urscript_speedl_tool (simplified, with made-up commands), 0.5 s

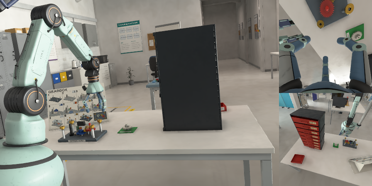R -268 287 1399, 0 100 -1, 94 0 35, 77, tips 0 -53 147, 38 22 147, -38 22 147. Base. Camera 472, -2 16 99, 99 12 0

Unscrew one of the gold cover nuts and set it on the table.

speedl(in_tool([0.046, -0.049, 0.007, -0.01, 0.00, 2.04]), a=5)
rq_move(176)
set_thumb([0.000, 0.037, 0.000])
set_index([-0.019, -0.010, 0.000])
set_middle([0.019, -0.010, 0.000])
set_base([0.000, 0.000, 0.000])
